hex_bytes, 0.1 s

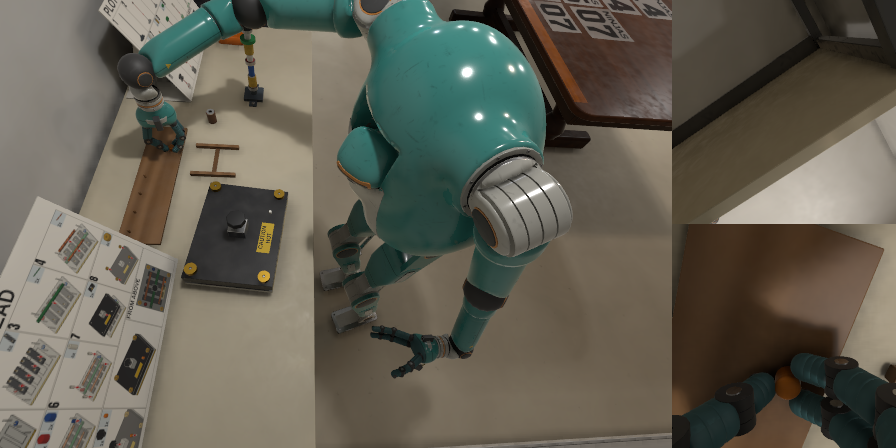R -374 759 650, 0 100 0, 92 0 39, 7, tips 0 -13 146, 12 12 147, -12 10 147. L 245 934 149, -98 -14 -11, 17 -58 -79, 126, tips 0 75 145, 12 -74 147, -12 -74 147. Base. Camera 1544, 10 86 49, 99 -12 0

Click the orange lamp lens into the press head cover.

800800800800800800FFF80082B7F18007DF7F08007EE7F2800800800800800800000800800800800800800800800800800800800
